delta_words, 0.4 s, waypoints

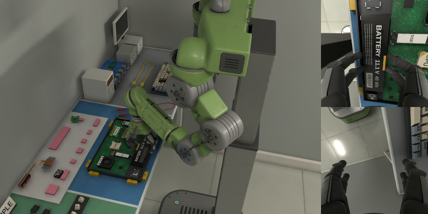R 245 1029 1728, 0 100 0, -87 0 49, 126, tips 18 -74 147, 18 74 147, -18 74 147, -18 -74 147. L -54 1079 1100, 10 99 -4, -96 11 26, 57, tips 18 36 146, 18 -37 146, -18 -34 146, -18 35 146. Base. Camera 1109, 1 62 79, 100 -2 0

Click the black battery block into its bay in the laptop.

R right 0 tipaway 0r500500500 L right 1 down 1 tipaway 0 open 8t500503500i500495500m500493501r500511501 B500500500
